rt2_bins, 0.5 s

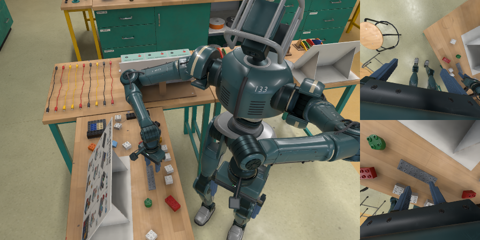R 384 -248 66, -1 -1 -100, -8 -100 1, 46. L 530 160 371, 0 0 -100, 0 -100 0, 110. Base. Camera 935 243 1044, -61 -39 -69, -55 84 1

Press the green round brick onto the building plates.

0 204 173 117 130 129 128 149 128 128 128 128 128 128 0 128 128 128
